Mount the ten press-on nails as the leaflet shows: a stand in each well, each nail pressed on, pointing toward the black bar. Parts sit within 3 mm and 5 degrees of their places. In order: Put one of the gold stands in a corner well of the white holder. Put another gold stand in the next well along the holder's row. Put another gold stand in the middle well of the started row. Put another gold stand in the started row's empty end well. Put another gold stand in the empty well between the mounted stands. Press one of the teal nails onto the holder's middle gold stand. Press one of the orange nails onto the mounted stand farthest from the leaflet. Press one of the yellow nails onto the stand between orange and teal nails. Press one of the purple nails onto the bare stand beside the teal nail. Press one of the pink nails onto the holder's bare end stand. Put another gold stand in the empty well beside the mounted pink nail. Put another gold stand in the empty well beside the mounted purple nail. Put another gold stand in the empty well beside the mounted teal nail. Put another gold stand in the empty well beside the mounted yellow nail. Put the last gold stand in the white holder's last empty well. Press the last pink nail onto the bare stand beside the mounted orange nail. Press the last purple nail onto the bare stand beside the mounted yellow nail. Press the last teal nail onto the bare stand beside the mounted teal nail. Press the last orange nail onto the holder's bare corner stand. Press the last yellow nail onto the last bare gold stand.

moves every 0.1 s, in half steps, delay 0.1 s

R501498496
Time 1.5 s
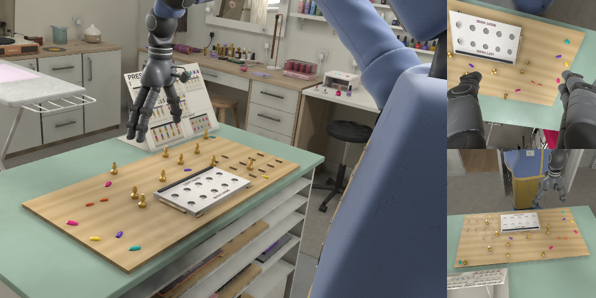C521 R467595529500600500453500412152t500408677i515590678m485590678e559479582

hold
hold
hold
R502496498
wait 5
B497496500
B489486500
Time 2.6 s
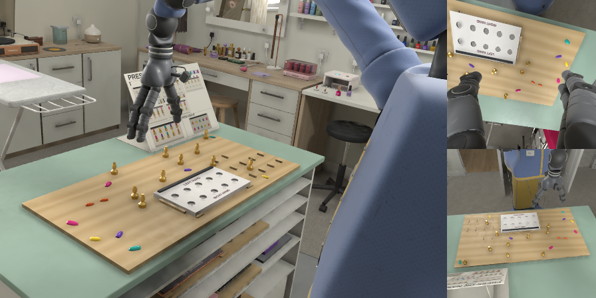C521 R467594529500600500453500412152t500408677i515590678m485590678e559479582

B480476500
B476472500
B479475500
B488485500
hold
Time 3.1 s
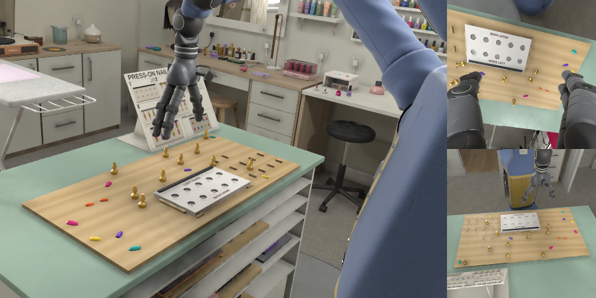C521 R483593535500600500453500412152t500408677i515590678m485590678e573479588

hold
hold
hold
hold
hold
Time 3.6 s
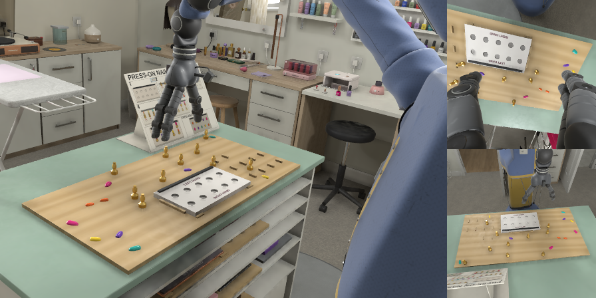C521 R482594535500600500453500412152t500408677i515590678m485590678e574479588

hold
hold
hold
Rt500501500i500499500m500499500
R500498498500502500500t500510500i500490500m500490500
R495498495500506500500t500512500i500488500m500488500
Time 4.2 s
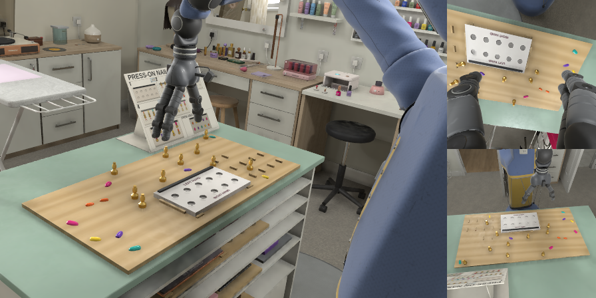C521 R482594535500600500453500412152t500408677i515590678m485590678e573479588

R489498493500510500500t500511499i500489499m500489499
R485498490500512502500t500508499i500490499m500490499
R483500488498514502500t500507500i500489500m500489500
R483500488498514502500t500506500i500488500m500488500
R485498490500514502500t500506500i500488500m500488500
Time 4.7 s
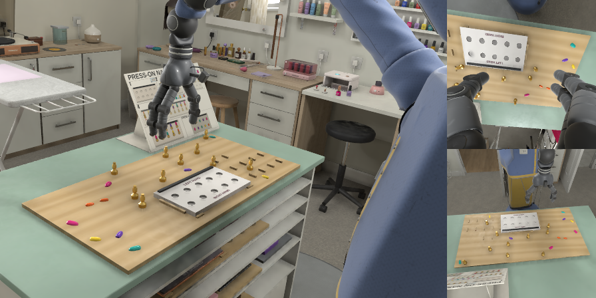C521 R478594533500600500445500416125t500424677i515572678m485572678e571480588

R485496490500514502500t500507500i500488500m500488500
R483498488498514500500t500508500i500488500m500488500
R483500488498514500500t500508500i500488500m500488500
R483500490500514502500t500509500i500488499m500488499
R485498490500514502500t500509500i500488493m500488493
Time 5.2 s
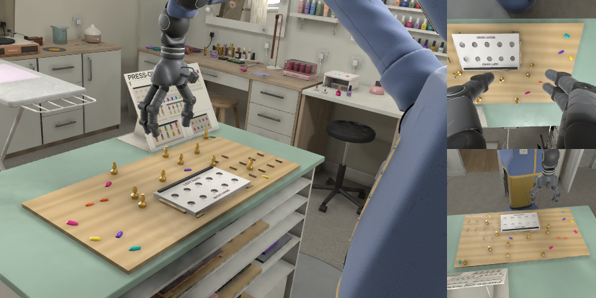C521 R474594530500600498436499424100t500434677i515556678m485556678e566482586

R485498490500514502500t500510500i500488488m500488488e487500490
R483506488500514502500t500510500i500487484m500487484e485504492
R483518488500514502500t500510499i500489488m500489488e480514497
R483546490498514502500t500512491i500489493m500489493e471530502
R483572490498514502500t500512486i500490498m500490498e465544508
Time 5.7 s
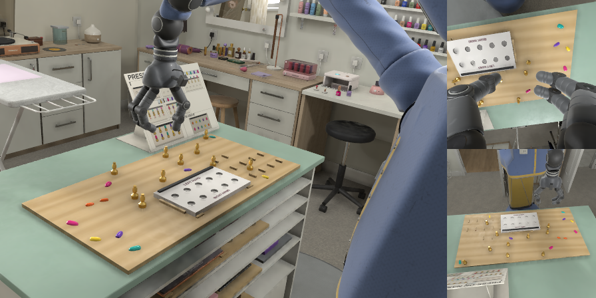C521 R469596528498600499425498434062t500449677i515534662m485534662e562484584

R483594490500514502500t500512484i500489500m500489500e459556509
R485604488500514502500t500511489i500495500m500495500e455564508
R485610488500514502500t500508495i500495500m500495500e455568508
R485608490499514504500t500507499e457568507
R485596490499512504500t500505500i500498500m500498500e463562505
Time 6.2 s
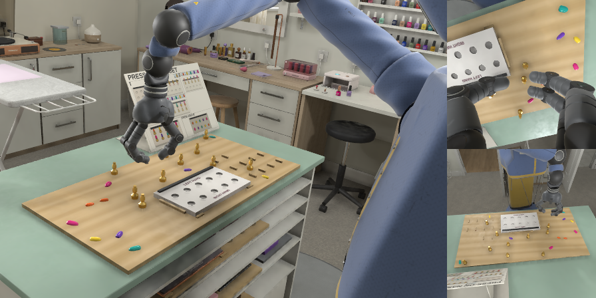C521 R464622525497600498417497445032t500468659i515522660m485522660e550499586

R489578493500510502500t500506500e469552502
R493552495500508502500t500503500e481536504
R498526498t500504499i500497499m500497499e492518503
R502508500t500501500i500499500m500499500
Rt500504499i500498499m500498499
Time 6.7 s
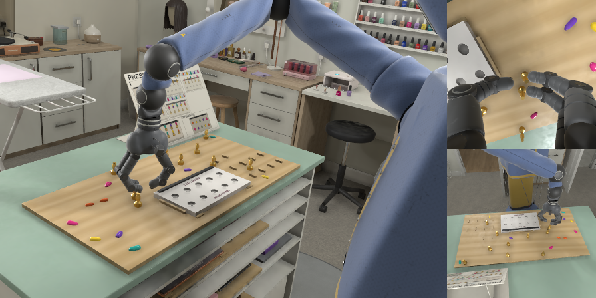C521 R460640523496600498413496452023t500475659i515520660m485520660e543510586

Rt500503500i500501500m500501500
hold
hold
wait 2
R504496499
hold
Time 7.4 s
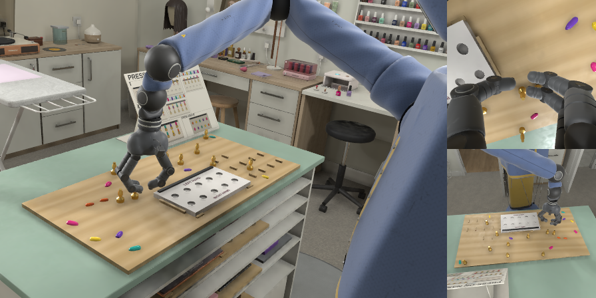C521 R461640523496600498413495452019t500478658i515520660m485520660e543510586

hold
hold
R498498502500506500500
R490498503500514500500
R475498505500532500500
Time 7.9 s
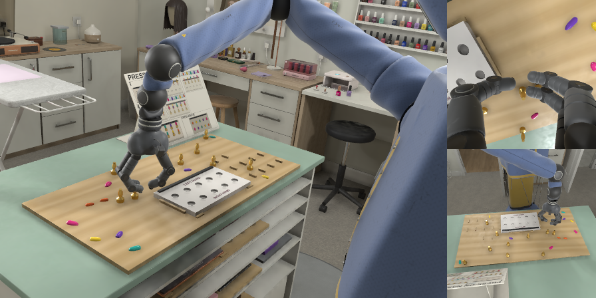C521 R461640523496600498412495453019t500478658i515520660m485520660e543510587

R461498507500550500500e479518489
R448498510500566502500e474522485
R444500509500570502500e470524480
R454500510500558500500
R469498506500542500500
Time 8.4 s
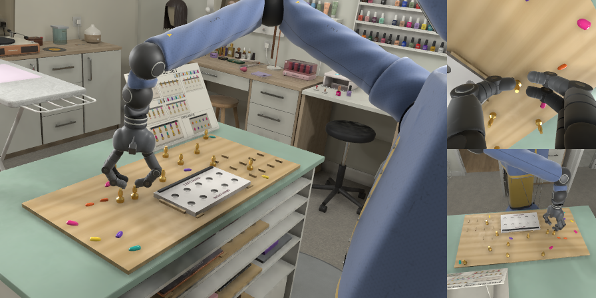C521 R449640526495600500400495499019t500478658i515520660m485520660e538515584

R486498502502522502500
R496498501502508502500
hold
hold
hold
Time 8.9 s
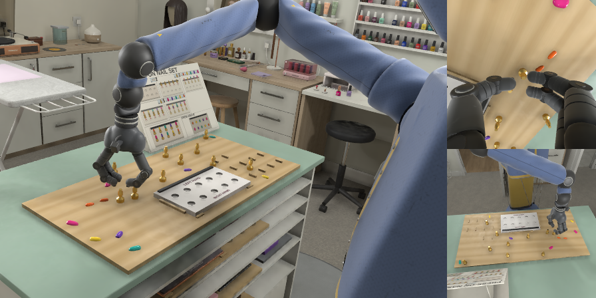C521 R445640527495600502402495519019t500478658i515520660m485520660e535518582

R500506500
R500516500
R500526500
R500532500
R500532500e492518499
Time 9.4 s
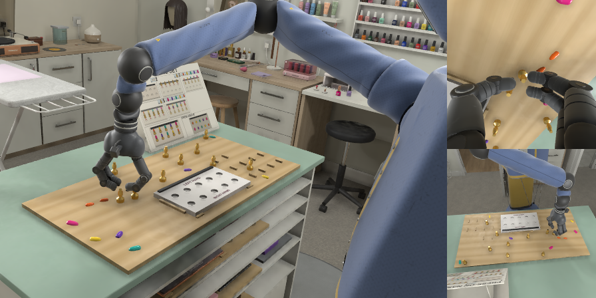C521 R444645527495600502402495519019t500478658i515520660m485520660e534520582

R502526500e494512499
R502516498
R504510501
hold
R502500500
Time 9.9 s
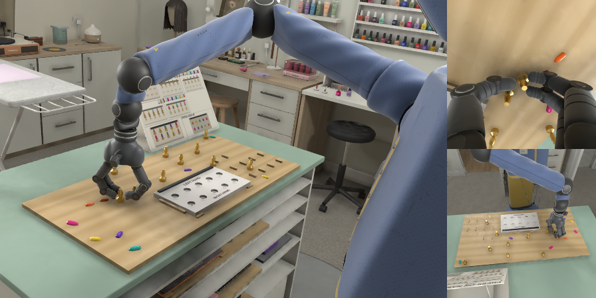C521 R444650527495600502402495519019t500478658i515520660m485520660e533523582

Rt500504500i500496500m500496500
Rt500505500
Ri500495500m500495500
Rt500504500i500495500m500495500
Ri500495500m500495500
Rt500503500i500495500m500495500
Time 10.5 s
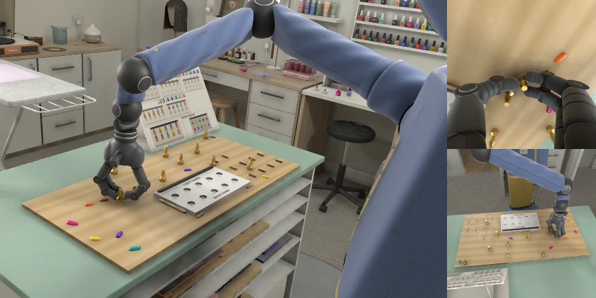C521 R444650527495600502402495519009t500483658i515515660m485515660e533523582

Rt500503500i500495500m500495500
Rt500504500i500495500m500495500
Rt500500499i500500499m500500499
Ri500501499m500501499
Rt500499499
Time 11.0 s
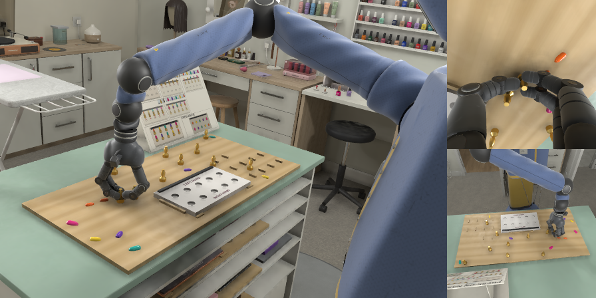C521 R444650527495600502402495519000t500487659i515509660m485509660e533523582

Rt500502500i500499500m500499500
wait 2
Rt500501500
R502496500
R502488500
R504476501
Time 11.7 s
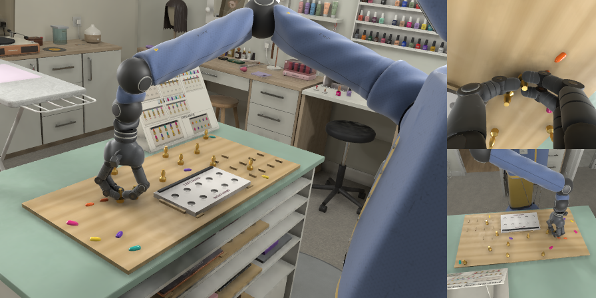C521 R444650527495600502402495519001t500487658i515510660m485510660e533523582

R512452502
R524432505e527458509
R553434513e547456528
R584454521e562468548
R607480530e573482562
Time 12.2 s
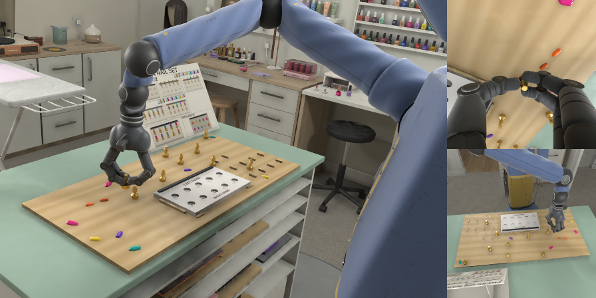C521 R450638528495600502402494519001t500487658i515510660m485510660e539515585

R617504533e576496566
R613534530e565514561
R596550524
R563546514
R533532506
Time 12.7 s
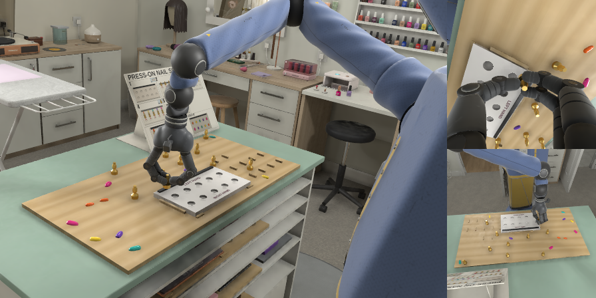C521 R476640535494600502402494519001t500487658i515510660m485510660e558516601

R512514502
hold
hold
hold
R502500498
R502502498
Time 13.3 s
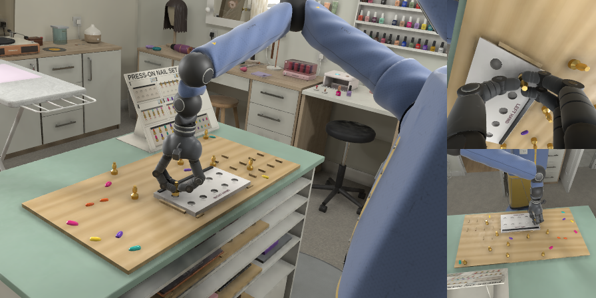C521 R482646537495600501402495519001t500487658i515510660m485510660e560519604

R500504500
R500504500
R500506498
R502504498
R502504498
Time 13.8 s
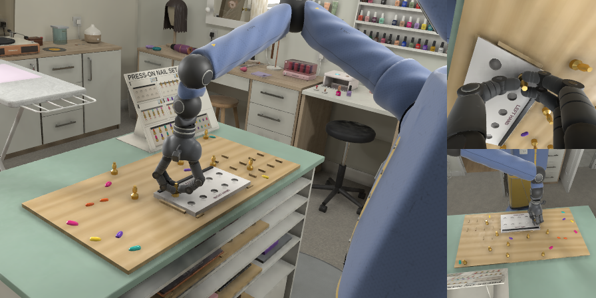C521 R482647537495600501402495519001t500487658i515510660m485510660e559520604

R502504498
R500506498
R500504498
hold
hold
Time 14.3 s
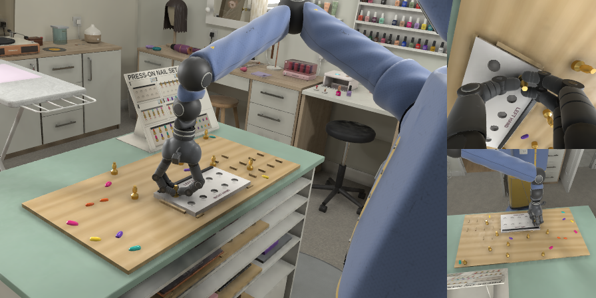C521 R482649536495600501402495519000t500487658i515510660m485510660e559521604

Rt500500499
Rt500496500i500504500m500504500
Rt500493501i500509500m500509500
Rt500492500i500510500m500510500
Rt500495500i500509500m500509500
Ri500504501m500504501
Rt500499500i500501500
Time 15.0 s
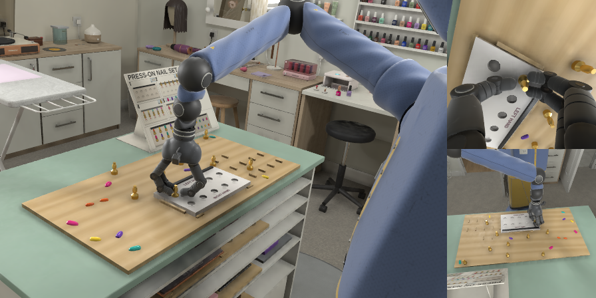C521 R482649536495600501402495519018t500479658i515520660m485520660e559521604

hold
R502494500
R502486500
R497470512500494500500e512478500
R486452530500486500500
R472450559500474500500
